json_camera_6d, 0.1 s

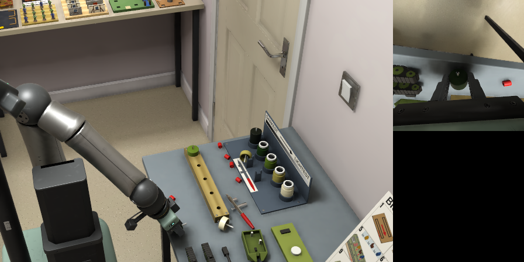R -59 281 1571, 36 54 76, -55 -54 64, 36. Base. Camera 1241, 1 -77 -63
{"arm": {"position": [-0.059, 0.281, 1.571], "rotation": [-0.752, 0.650, -0.108, -0.554, -0.536, 0.638], "gripper": 0.036}, "base": [0.000, 0.000, 0.000]}

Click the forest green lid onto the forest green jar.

{"arm": {"position": [-0.060, 0.273, 1.566], "rotation": [-0.751, 0.650, -0.118, -0.558, -0.528, 0.640], "gripper": 0.031}, "base": [0.000, 0.000, 0.000]}
